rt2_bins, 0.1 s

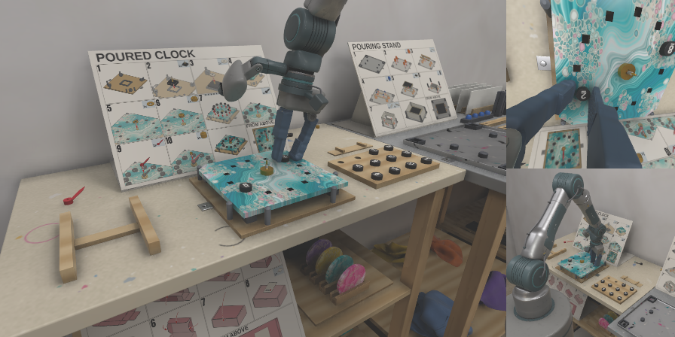R 603 -36 39, 12 19 -97, 56 80 22, 26. Base. Camera 253 497 280, 57 -72 -39, -79 -62 -2

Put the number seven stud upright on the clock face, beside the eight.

0 128 128 131 128 128 128 178 128 128 128
